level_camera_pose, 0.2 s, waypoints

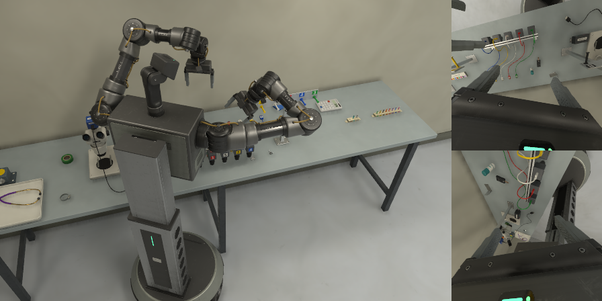R 33 1173 1464, -60 80 5, 52 44 -74, 110. L -128 1050 1547, 0 100 0, -99 0 15, 106. Base. Camera 2349, 0 69 72, 100 1 0
R508793616440580505552544426110 L468763637500600500401500515106 B500500500

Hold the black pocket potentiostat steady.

L468763637500600500403500476100
